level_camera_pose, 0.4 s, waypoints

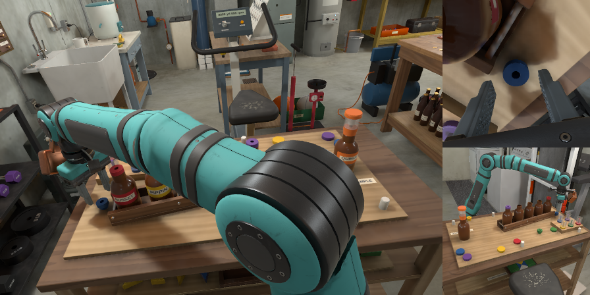R -374 486 542, 0 100 -1, -52 -1 -86, 49. Camera 553, -5 56 83, 100 8 0
R407622385500600499448499414049

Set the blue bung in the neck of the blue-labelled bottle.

R407629385500600500448500414049
